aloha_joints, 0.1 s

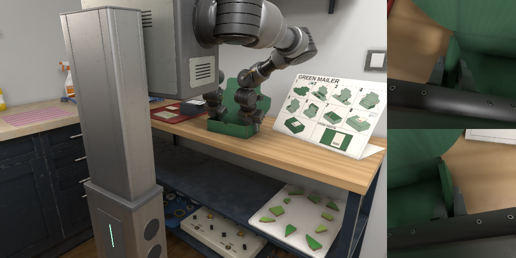R joints 81 12 -120 91 -52 -41 -12, 586 -113 25, 54 -3 -84, -4 -100 0, 9. L joints 75 5 -108 82 -73 -50 -17, 595 94 37, 59 18 -79, -4 -97 -25, 25. Torso joints 851. Base. Camera -510 -540 429, 77 55 -33, 58 -82 -3
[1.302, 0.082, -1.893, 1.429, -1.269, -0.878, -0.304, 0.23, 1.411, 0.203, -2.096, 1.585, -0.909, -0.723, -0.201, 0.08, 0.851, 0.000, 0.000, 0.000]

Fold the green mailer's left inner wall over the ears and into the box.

[1.295, 0.069, -1.894, 1.397, -1.263, -0.864, -0.317, 0.14, 1.392, 0.201, -2.117, 1.581, -0.867, -0.776, -0.212, 0.00, 0.850, 0.000, 0.000, 0.000]
